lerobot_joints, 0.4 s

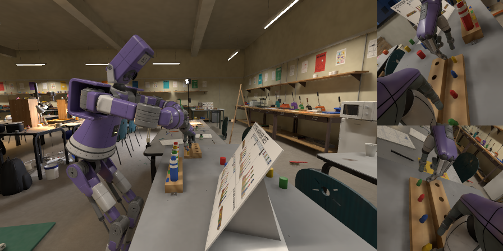R joints 104 18 -95 98 67 -48 18, 463 116 887, 0 0 -100, 38 93 0, 14, tips 15 26 125, 15 68 126, 7 43 74, -10 40 67. L joints 103 84 -97 114 101 -39 -33, 426 292 887, 0 0 -100, -62 79 -1, 15, tips 15 -25 125, 16 -67 125, 6 -44 74, -10 -40 66. Torso joints 426. Base. Camera 642 -903 1181, -17 97 -15, 99 17 -1
{"right_j1.pos": 104.4, "right_j2.pos": 18.2, "right_j3.pos": -94.8, "right_j4.pos": 97.8, "right_j5.pos": 66.8, "right_j6.pos": -47.5, "right_j7.pos": 17.7, "right_grip.pos": 15, "right_thumb_x.pos": 15.1, "right_thumb_y.pos": 26.1, "right_thumb_z.pos": 124.8, "right_index_x.pos": 14.8, "right_index_y.pos": 67.8, "right_index_z.pos": 125.9, "right_middle_x.pos": 6.6, "right_middle_y.pos": 43.1, "right_middle_z.pos": 74.4, "right_ring_x.pos": -9.8, "right_ring_y.pos": 40.3, "right_ring_z.pos": 66.6, "left_j1.pos": 103.3, "left_j2.pos": 84.4, "left_j3.pos": -96.5, "left_j4.pos": 113.8, "left_j5.pos": 100.6, "left_j6.pos": -38.9, "left_j7.pos": -32.7, "left_grip.pos": 16, "left_thumb_x.pos": 14.9, "left_thumb_y.pos": -25.4, "left_thumb_z.pos": 124.7, "left_index_x.pos": 15.5, "left_index_y.pos": -67.4, "left_index_z.pos": 125.1, "left_middle_x.pos": 6.3, "left_middle_y.pos": -43.6, "left_middle_z.pos": 74.3, "left_ring_x.pos": -9.9, "left_ring_y.pos": -40.3, "left_ring_z.pos": 66.1, "t1.pos": 425.8, "forward.pos": 0.0, "left.pos": 0.0, "turn_left.pos": 0.0}

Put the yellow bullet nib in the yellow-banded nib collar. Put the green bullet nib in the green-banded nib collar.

{"right_j1.pos": 103.7, "right_j2.pos": 18.4, "right_j3.pos": -95.1, "right_j4.pos": 97.7, "right_j5.pos": 66.0, "right_j6.pos": -47.0, "right_j7.pos": 17.7, "right_grip.pos": 15, "right_thumb_x.pos": 14.8, "right_thumb_y.pos": 25.5, "right_thumb_z.pos": 124.8, "right_index_x.pos": 14.6, "right_index_y.pos": 67.5, "right_index_z.pos": 125.8, "right_middle_x.pos": 6.5, "right_middle_y.pos": 43.7, "right_middle_z.pos": 73.7, "right_ring_x.pos": -9.8, "right_ring_y.pos": 40.3, "right_ring_z.pos": 66.7, "left_j1.pos": 102.6, "left_j2.pos": 83.9, "left_j3.pos": -96.8, "left_j4.pos": 113.5, "left_j5.pos": 99.9, "left_j6.pos": -38.3, "left_j7.pos": -32.7, "left_grip.pos": 16, "left_thumb_x.pos": 15.0, "left_thumb_y.pos": -25.8, "left_thumb_z.pos": 124.8, "left_index_x.pos": 15.2, "left_index_y.pos": -67.4, "left_index_z.pos": 124.8, "left_middle_x.pos": 5.9, "left_middle_y.pos": -43.6, "left_middle_z.pos": 74.5, "left_ring_x.pos": -9.9, "left_ring_y.pos": -39.6, "left_ring_z.pos": 66.1, "t1.pos": 425.7, "forward.pos": -0.1, "left.pos": 0.0, "turn_left.pos": 0.0}
